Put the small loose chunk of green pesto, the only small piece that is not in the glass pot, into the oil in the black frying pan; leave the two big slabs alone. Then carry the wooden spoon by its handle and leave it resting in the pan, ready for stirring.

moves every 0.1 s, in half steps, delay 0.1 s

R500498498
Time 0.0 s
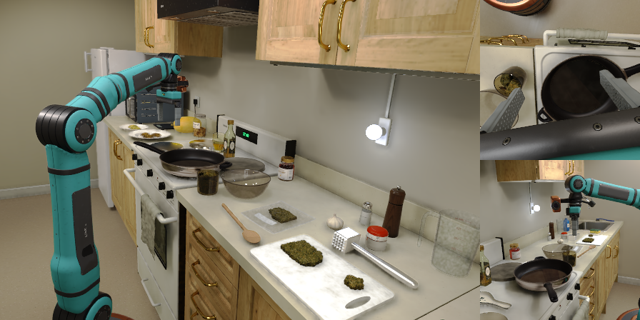C517 R429570599500600500429500570110

R505500491
R515502480500502500496
R530506458500504500500
R549508438500506500496
R566512419500510500500
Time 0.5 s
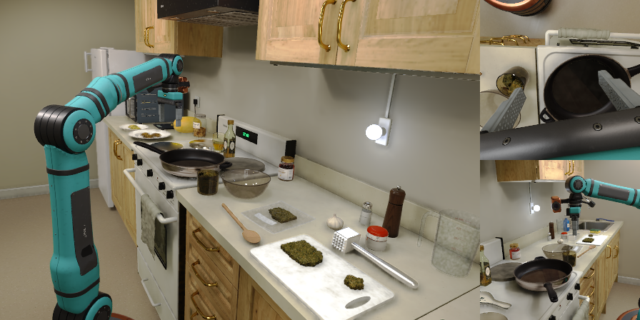C517 R433571595500600500430500571102

R578516404500516500500
R585518397500520500500
R586518393500522498496
R588520395500524498500
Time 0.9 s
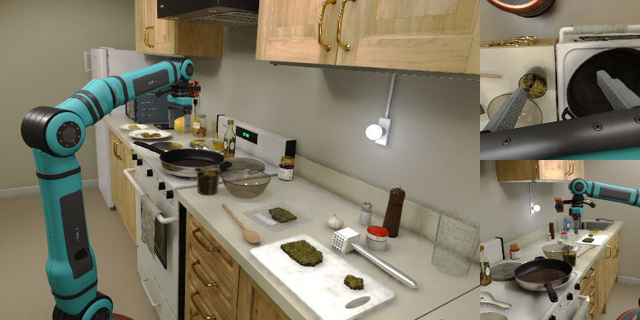C517 R447575579499600500437499578098

R586520395500524498496
R588520395498524498500
R588520393498524498497
R588520393498524498500
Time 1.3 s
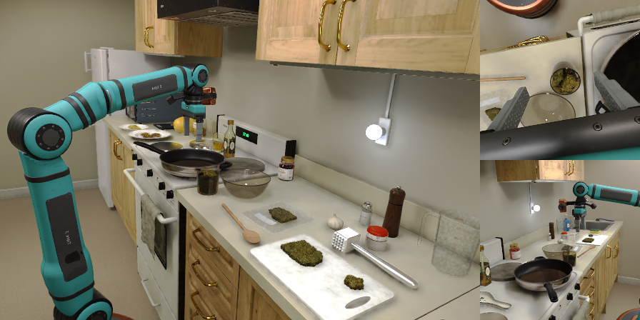C517 R462578561499600501449499586091

R588520395498524498496
R588520395498524498500
R588518395498524498496
R588518393498524500500
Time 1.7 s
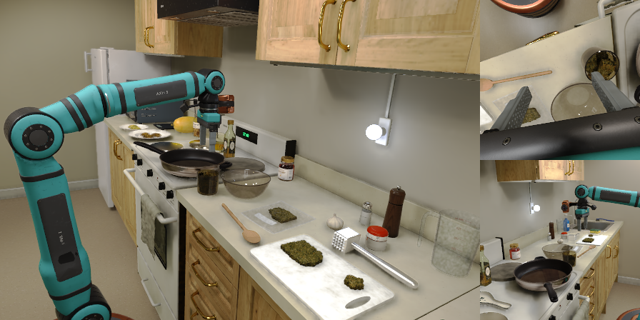C517 R477582543500600501462499593083

R586520393498522500497
R588520395498524500500
R588520395498524498496
R588520395498524498500
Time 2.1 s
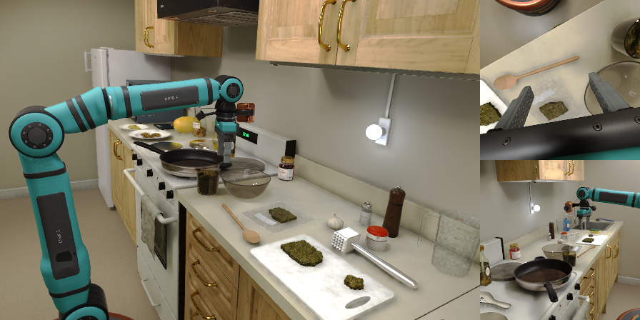C517 R493586525499600501476499597076

R586520395498524498496
R588520395498524500500
R588520395498524500496
R588520395498522500500
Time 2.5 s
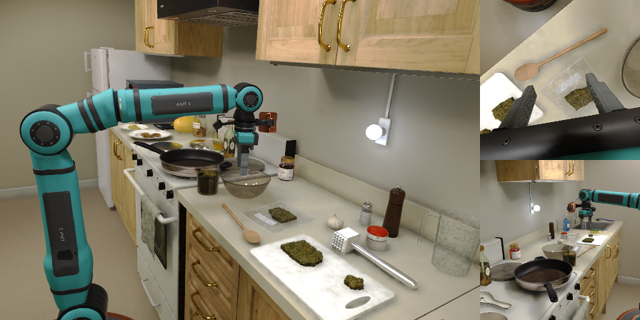C517 R508590507499600501490499600068

R588520395498522498497
R588520395498524498500
R588520395498524498500
R588520395498524500500
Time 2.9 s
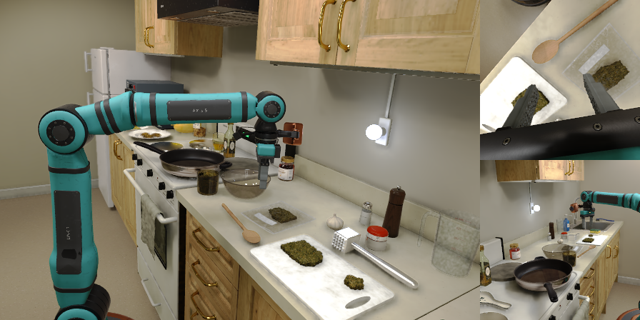C517 R524594489500600501505499600065

R588520395498524500500
R587520397498524500500
R585520397498524500500
R585520397498522500500
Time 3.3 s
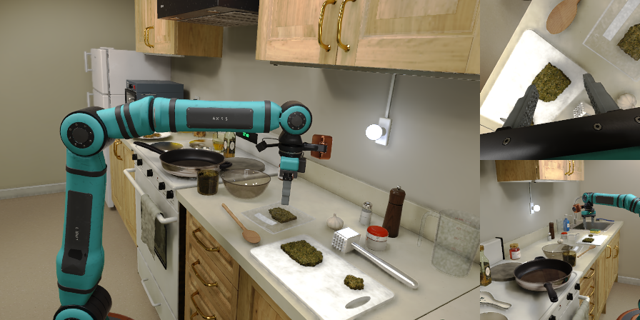C517 R540598471500600501519499598065

R585520397498522500500
R585524397498520498500
R583530399498516498500
R581540402498510498500
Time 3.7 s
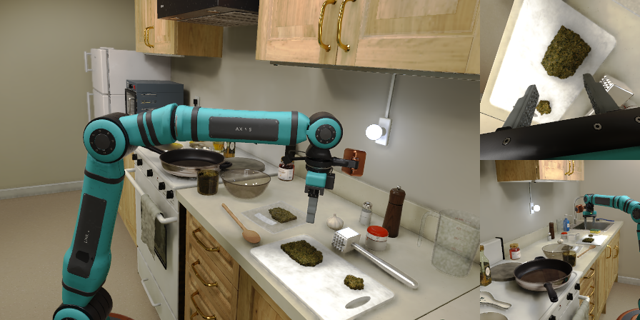C517 R555602453500600501532499595065

R578550404498506500500
R573558413
R564560422
R549552438
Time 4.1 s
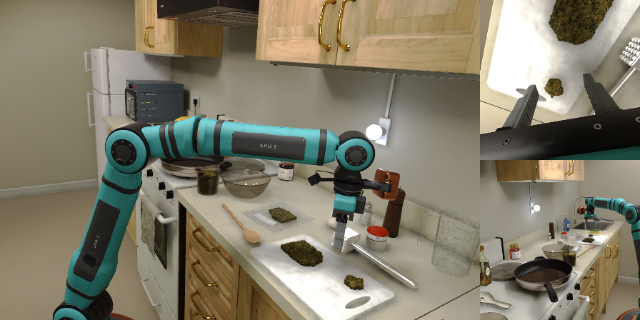C517 R569611436500600500536500593065

R533540456
R518524474
R508510489
hold
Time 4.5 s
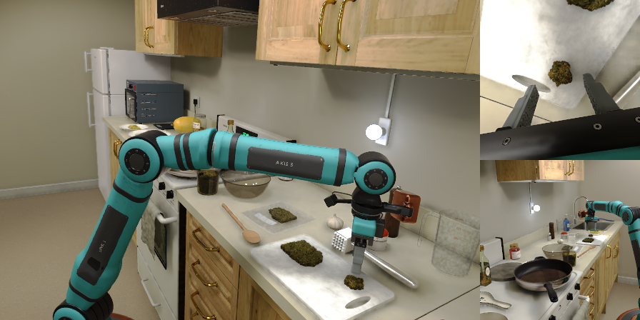C517 R575618429500600500535500594065

hold
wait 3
R496494499
R494494501
hold
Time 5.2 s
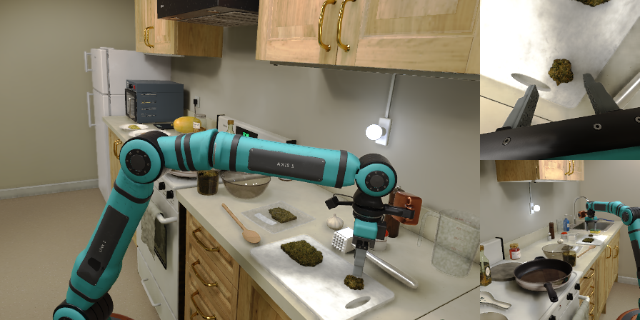C517 R575618429500600500535500594065

hold
R498496500
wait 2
R496506499500500500497
R498518500
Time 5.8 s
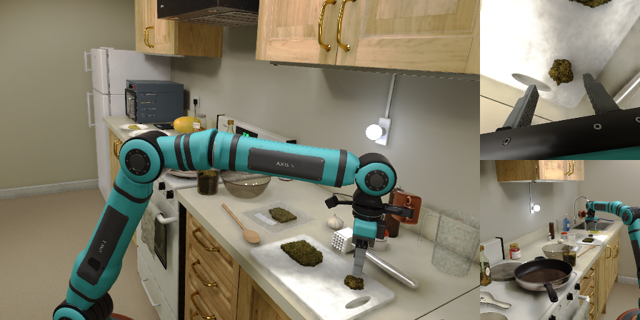C517 R575618429500600500535500594065

R498536500500500500497
R500546502
R498546502
R498536502500500500497
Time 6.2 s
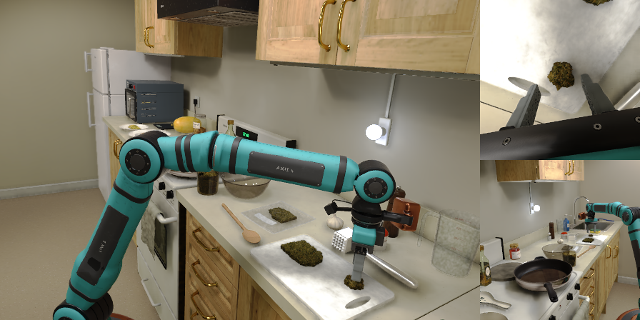C517 R576625429500600500535500594059

R498528500
R498520500500500498497
R498512500
R498504500500500498497
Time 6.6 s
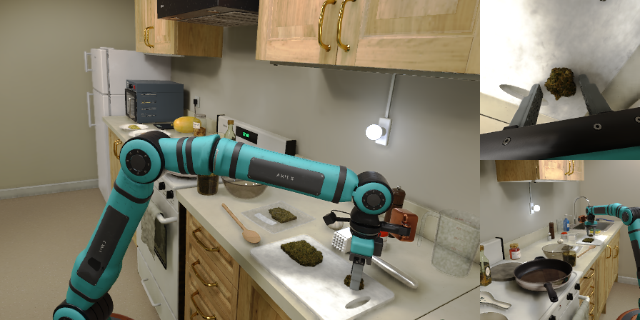C517 R576630429500600500535500594053

R498498500500500500500
R498498500500500500497
hold
R496496501500500500497
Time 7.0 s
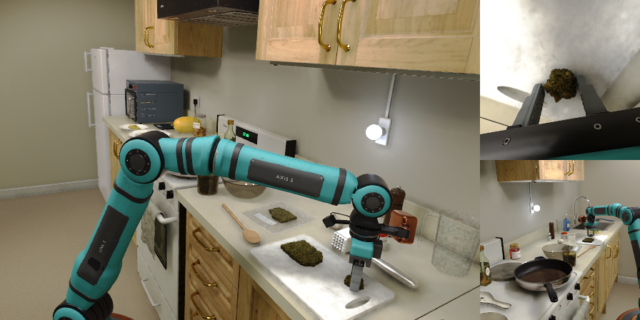C517 R576631429500600500535500594047

hold
R498496500500500500497
hold
R498498500500500500497
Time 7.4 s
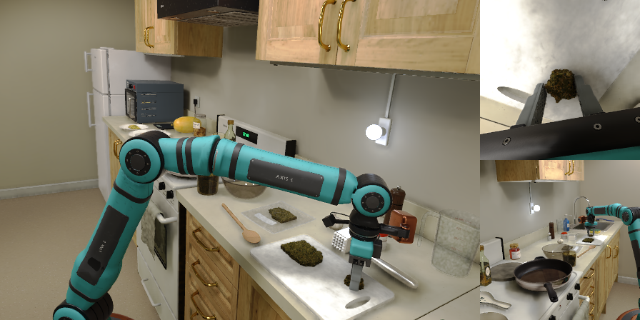C517 R576631429500600500535500594041

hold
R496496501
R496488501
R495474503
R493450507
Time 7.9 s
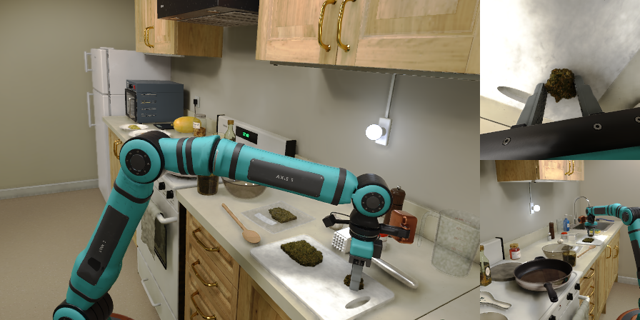C517 R576630429500600500535500594041

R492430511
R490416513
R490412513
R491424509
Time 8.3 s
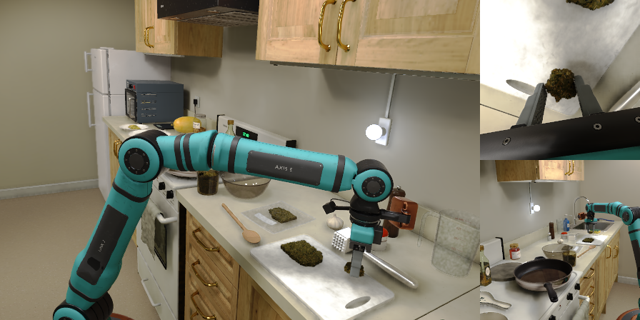C517 R575619431500600500535500594041

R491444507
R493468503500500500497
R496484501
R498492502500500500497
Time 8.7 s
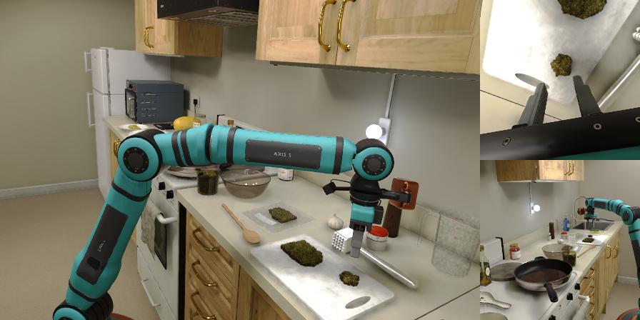C517 R574610432500600500535500594035

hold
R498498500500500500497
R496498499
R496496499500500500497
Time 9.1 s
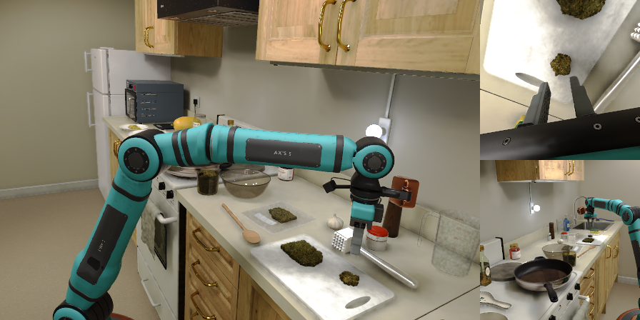C517 R574610432500600500535500594029

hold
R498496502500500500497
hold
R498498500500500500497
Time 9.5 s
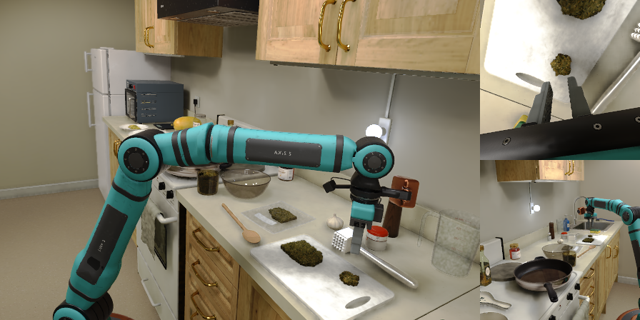C517 R574609432500600500535500594023

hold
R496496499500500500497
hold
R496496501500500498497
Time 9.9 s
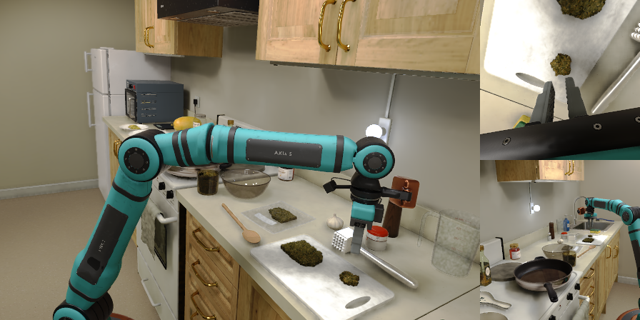C517 R574610432500600500535500594017

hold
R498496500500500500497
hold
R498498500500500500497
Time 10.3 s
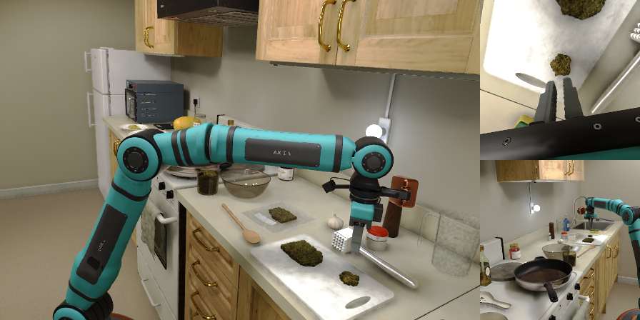C517 R574609432500600500535500594011

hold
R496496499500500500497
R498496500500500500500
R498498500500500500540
